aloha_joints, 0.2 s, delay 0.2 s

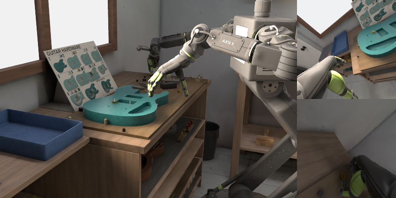R joints 65 69 -77 50 53 -63 77, 451 -727 31, 1 1 -100, 10 -99 -1, 19, tips 17 23 106, 17 70 108, 7 43 74, -10 40 66, -21 39 59. L joints 72 80 -63 130 67 -72 46, 420 298 185, 0 0 -100, -100 10 0, 96, tips 15 12 123, 21 -106 124, 4 -106 125, -13 -107 122, -28 -104 102. Torso joints 371. Base. Camera 520 1389 496, -3 -96 -29, -100 2 1
[1.250, 1.399, -1.103, 2.261, 1.175, -1.250, 0.797, 1.00, 0.015, 0.012, 0.123, 0.021, -0.106, 0.124, 0.004, -0.106, 0.125, -0.013, -0.107, 0.122, -0.028, -0.104, 0.102, 1.133, 1.200, -1.342, 0.864, 0.931, -1.101, 1.346, 0.20, 0.017, 0.023, 0.106, 0.017, 0.070, 0.108, 0.007, 0.043, 0.074, -0.010, 0.040, 0.066, -0.021, 0.039, 0.059, 0.371, 0.000, 0.000, 0.000]

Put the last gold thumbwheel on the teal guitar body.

[1.250, 1.399, -1.103, 2.261, 1.175, -1.250, 0.797, 1.00, 0.015, 0.012, 0.123, 0.021, -0.106, 0.124, 0.004, -0.106, 0.125, -0.013, -0.107, 0.122, -0.028, -0.104, 0.102, 1.085, 1.169, -1.343, 0.818, 0.934, -1.049, 1.362, 0.20, 0.017, 0.023, 0.106, 0.016, 0.070, 0.108, 0.007, 0.043, 0.074, -0.010, 0.040, 0.066, -0.021, 0.039, 0.059, 0.371, 0.000, 0.000, 0.000]
